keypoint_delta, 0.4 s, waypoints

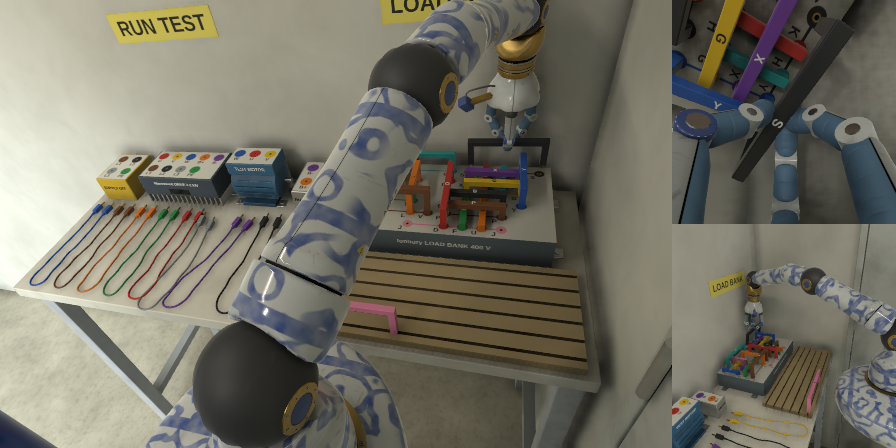R 249 512 741, 3 99 10, 27 -11 96, 4, tips 0 -15 145, 4 6 143, -6 5 142. Base. Camera 645, -12 67 73, 99 17 0

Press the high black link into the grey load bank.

R500502500489504463511496537t500537472i465477457m534478461 B500500500
